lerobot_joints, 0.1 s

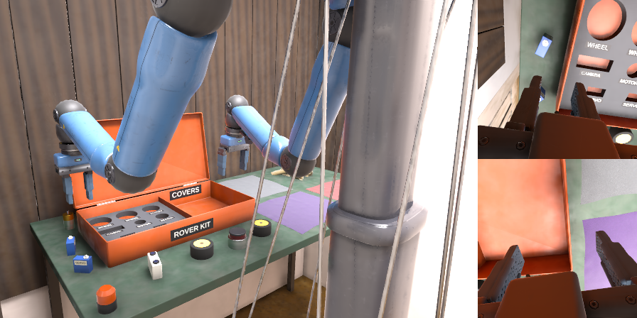R joints 9 16 104 1 -114 -8, 527 -282 163, 10 0 -100, 0 -100 0, 94. L joints 0 30 82 0 -112 -6, 601 220 163, 0 0 -100, -9 -100 0, 40. Torso joints 735. Base. Camera -341 534 492, 69 -68 -24, -70 -72 1
{"right_j1.pos": 8.8, "right_j2.pos": 16.0, "right_j3.pos": 103.7, "right_j4.pos": 0.9, "right_j5.pos": -114.0, "right_j6.pos": -8.4, "right_grip.pos": 100, "left_j1.pos": 0.4, "left_j2.pos": 29.8, "left_j3.pos": 82.1, "left_j4.pos": 0.0, "left_j5.pos": -112.1, "left_j6.pos": -5.7, "left_grip.pos": 43, "t1.pos": 734.9, "forward.pos": 0.0, "left.pos": 0.0, "turn_left.pos": 0.0}

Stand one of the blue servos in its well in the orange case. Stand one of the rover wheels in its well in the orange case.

{"right_j1.pos": 8.7, "right_j2.pos": 7.5, "right_j3.pos": 112.6, "right_j4.pos": 1.7, "right_j5.pos": -111.6, "right_j6.pos": -7.9, "right_grip.pos": 100, "left_j1.pos": 1.2, "left_j2.pos": 30.1, "left_j3.pos": 79.3, "left_j4.pos": 0.0, "left_j5.pos": -109.6, "left_j6.pos": -10.5, "left_grip.pos": 43, "t1.pos": 734.9, "forward.pos": 0.0, "left.pos": 0.0, "turn_left.pos": 0.0}
